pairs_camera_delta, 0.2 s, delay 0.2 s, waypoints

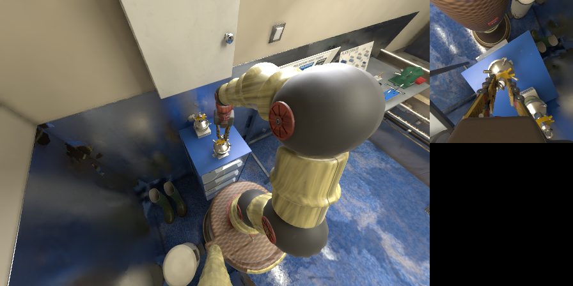R 41 -41 793, 0 52 85, -100 -2 1, 25. Camera 854, 0 -53 -85

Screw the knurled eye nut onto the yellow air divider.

position x=+0 y=+2 z=+2 grip=-3
